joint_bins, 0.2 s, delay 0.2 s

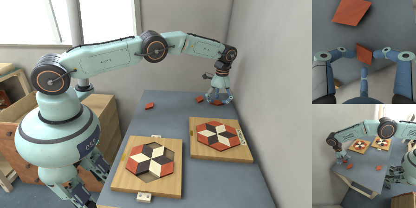R joints -36 68 32 -5 73 0, 559 413 20, 1 0 -100, 80 59 1, 48, tips 0 -32 133, 28 16 133, -27 16 132. Torso joints 274. Base. Camera 522 -455 509, -28 80 -53, 95 32 -2

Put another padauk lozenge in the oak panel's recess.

128 129 127 128 128 128 86 128 128 128 128 128 128 128 128 128 128 128 128 128
